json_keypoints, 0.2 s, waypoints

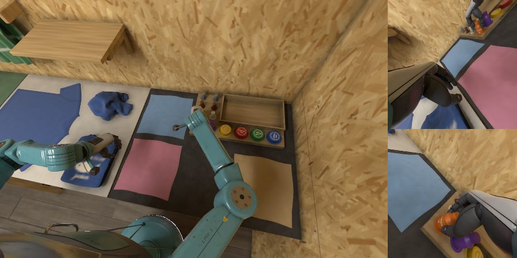R 658 -223 65, 2 1 -100, 99 14 2, 31, tips 15 21 125, 21 66 126, 4 66 126. L 436 72 128, 0 0 -100, -99 14 0, 23, tips 15 -28 124, 21 -66 125, 4 -66 126. Base. Camera 248 -334 781, 46 14 -88, 19 -98 -6
{"right": {"points": [655.1, -223.6, 184.8, 632.9, -226.4, 64.3, 683.0, -219.2, 65.5], "thumb": [15.1, 20.7, 124.7], "index": [21.2, 66.4, 126.2], "middle": [4.0, 66.3, 126.1]}, "left": {"points": [435.8, 71.5, 247.6, 414.2, 74.8, 127.6, 457.1, 68.7, 127.5], "thumb": [15.2, -27.6, 124.3], "index": [21.2, -65.8, 125.4], "middle": [3.6, -65.9, 125.6]}, "base": [0.0, 0.0, 0.000]}

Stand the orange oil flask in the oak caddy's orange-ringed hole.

{"right": {"points": [654.9, -223.7, 183.3, 631.4, -226.8, 62.7, 683.9, -219.2, 63.9], "thumb": [15.1, 19.9, 124.7], "index": [21.1, 67.7, 126.1], "middle": [4.0, 68.9, 126.1]}, "left": {"points": [436.0, 71.5, 247.6, 414.5, 74.7, 127.6, 457.1, 68.6, 127.5], "thumb": [15.4, -27.5, 124.3]}, "base": [0.0, -0.1, 0.000]}
